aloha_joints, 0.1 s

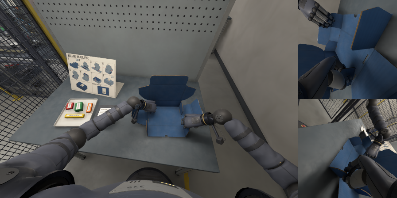R joints 10 50 -29 112 72 -62 -70, 425 -208 64, 30 -3 -95, -5 100 -5, 0, tips 16 38 124, 22 50 124, 4 50 125, -12 48 122, -28 49 109. L joints 33 22 -54 88 43 -51 -58, 555 33 30, 53 10 -84, 3 99 14, 0, tips 16 -42 122, 18 -55 126, 3 -50 124, -12 -46 120, -28 -48 109. Torso joints 824. Base. Head 4 51. Camera 123 5 680, 63 5 -78, 8 -100 0
[0.580, 0.391, -0.947, 1.534, 0.749, -0.889, -1.020, 0.00, 0.016, -0.042, 0.122, 0.018, -0.055, 0.126, 0.003, -0.050, 0.124, -0.012, -0.046, 0.120, -0.028, -0.048, 0.109, 0.176, 0.867, -0.504, 1.948, 1.249, -1.087, -1.220, 0.00, 0.016, 0.038, 0.124, 0.022, 0.050, 0.124, 0.004, 0.050, 0.125, -0.012, 0.048, 0.122, -0.028, 0.049, 0.109, 0.824, 0.000, 0.000, 0.000, 0.076, 0.889]

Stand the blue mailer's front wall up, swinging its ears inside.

[0.581, 0.386, -0.952, 1.509, 0.760, -0.888, -1.031, 0.00, 0.018, -0.067, 0.110, 0.019, -0.034, 0.118, 0.004, -0.043, 0.121, -0.012, -0.045, 0.120, -0.028, -0.048, 0.109, 0.328, 0.797, -0.558, 1.809, 1.317, -1.248, -1.195, 0.00, 0.018, 0.065, 0.111, 0.020, 0.038, 0.118, 0.005, 0.041, 0.120, -0.012, 0.043, 0.119, -0.028, 0.049, 0.109, 0.823, 0.000, 0.000, 0.000, 0.075, 0.889]
